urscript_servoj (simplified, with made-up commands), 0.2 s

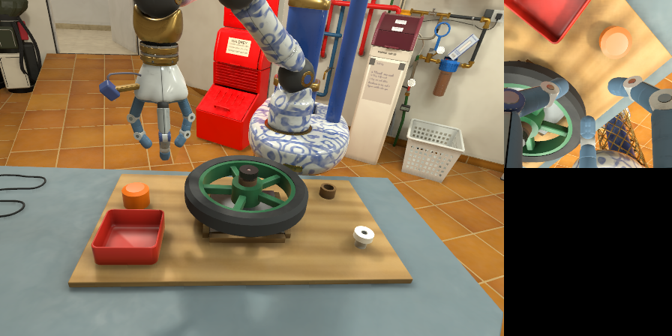R joints 45 44 46 64 -31 83 149, 580 -204 1004, 0 -1 -100, -89 -46 1, 48, tips 0 -32 147, 28 16 147, -28 16 147. Torso joints 484. Camera 1090 33 1277, -86 -12 -49, -18 98 9
servoj([0.7839, 0.7726, 0.7968, 1.1250, -0.5332, 1.4418, 2.5938])
rq_move(168)
set_thumb([0.000, -0.032, 0.147])
set_index([0.028, 0.016, 0.147])
set_middle([-0.028, 0.016, 0.147])
set_torso([0.484])

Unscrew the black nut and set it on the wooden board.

servoj([0.7571, 0.7021, 0.8198, 1.2451, -0.4947, 1.4023, 2.6548])
rq_move(189)
set_thumb([0.000, -0.028, 0.146])
set_index([0.023, 0.013, 0.146])
set_middle([-0.024, 0.014, 0.146])
